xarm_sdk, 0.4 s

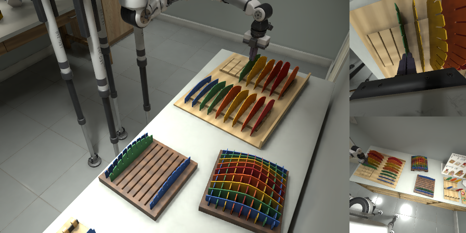R 694 294 924, 0 0 -100, 99 -11 0, 1. Base. Camera 965 -888 1631, -37 62 -69, 85 52 1
arm.set_servo_cartesian([693.6, 294.1, 923.6, 180.0, -0.2, 83.4])
arm.set_gripper_position(8)
base.move(0.0, 0.0, 0.0)

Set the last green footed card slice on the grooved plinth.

arm.set_servo_cartesian([693.8, 288.0, 994.3, 179.9, -0.2, 83.4])
arm.set_gripper_position(1)
base.move(0.0, -0.1, 0.0)
